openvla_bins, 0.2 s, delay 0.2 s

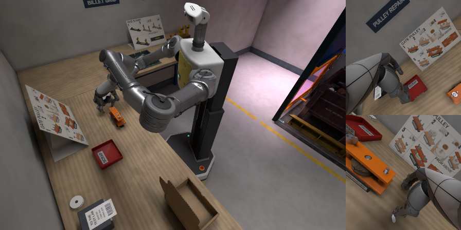R -466 -47 1279, -4 69 72, -71 49 -51, 60, tips 12 13 134, 25 88 135, 7 88 135, -11 44 71. L -324 -57 898, -5 69 72, 86 -34 38, 22, tips 15 -24 122, 17 -77 124, 7 -47 80, -11 -43 72. Base. Camera 938, 4 -70 -72

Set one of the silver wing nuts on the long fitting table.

128 129 127 128 128 128 146 128 128 128 128 128 128 128 128 128 128 128 128 128 128 128 128 128 128 54 128 128 128 128 128 128 128 128 128 128 128 128 128 128 128
